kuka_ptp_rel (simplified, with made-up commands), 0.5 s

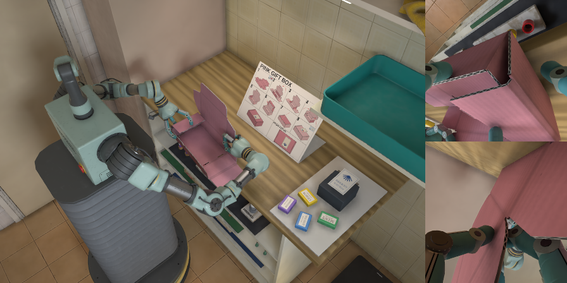R joints 33 30 -22 69 144 -97 -140, 533 -140 901, 5 98 -20, -99 7 9, 0, tips 0 -10 144, 3 3 141, -7 4 143. L joints 40 35 -52 125 87 -101 5, 426 71 871, 22 -43 -88, 14 90 -41, 101, tips 0 60 147, 50 -29 147, -49 -29 146. Torso joints 386. Base. Camera -184 -1024 2191, 38 53 -76, 77 -63 -5

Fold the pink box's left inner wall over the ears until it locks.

R: PTP_REL {A1 0.00, A2 0.13, A3 0.00, A4 0.39, A5 0.01, A6 0.13, A7 0.25}
R: GRIP(6.8)
L: PTP_REL {A1 7.50, A2 -0.91, A3 -1.69, A4 -11.82, A5 20.67, A6 -2.60, A7 -2.87}
L: GRIP(90.9)
L: SET_thumb({thumb_x 0.0, thumb_y -5.8, thumb_z -0.2})
L: SET_index({index_x -3.8, index_y 2.3, index_z -0.1})
L: SET_middle({middle_x 3.9, middle_y 3.1, middle_z 0.1})
SET_torso({t1 -1.6})
